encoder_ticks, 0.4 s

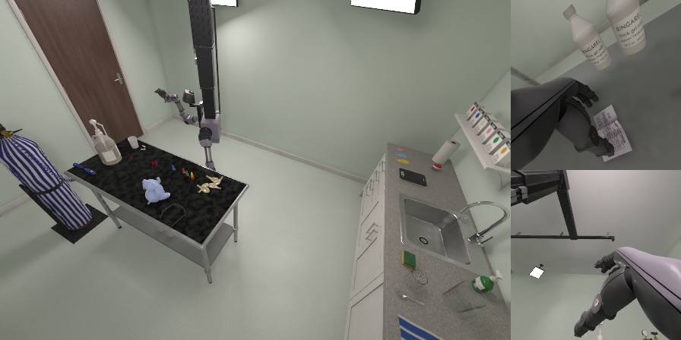R joints 59 22 108 117 -47 0, 485 -127 1254, -10 99 2, 26 1 97, 96, tips 15 -12 123, 26 105 124, 5 106 125, -16 106 122, -40 102 103. L joints -16 30 57 -12 -39 99, 230 640 331, 1 -1 -100, -17 -98 0, 81, tips 15 1 125, 25 -96 126, 5 -93 126, -15 -92 123, -38 -93 108. Torso joints 187. Base. Camera -309 1959 2150, -8 -74 -67, -100 4 6
2719,2298,3276,3381,1514,2047,96,15,-12,123,26,105,124,5,106,125,-16,106,122,-40,102,103,1868,2393,2701,1906,1608,3177,81,15,1,125,25,-96,126,5,-93,126,-15,-92,123,-38,-93,108,187,0,0,2048

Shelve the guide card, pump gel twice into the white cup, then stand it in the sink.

2718,2296,3277,3379,1514,2047,96,15,-12,123,26,105,124,5,106,125,-16,106,122,-40,102,103,1737,2364,2924,1954,1612,3113,88,15,5,124,25,-98,126,5,-98,126,-15,-98,122,-39,-96,106,187,0,0,2048
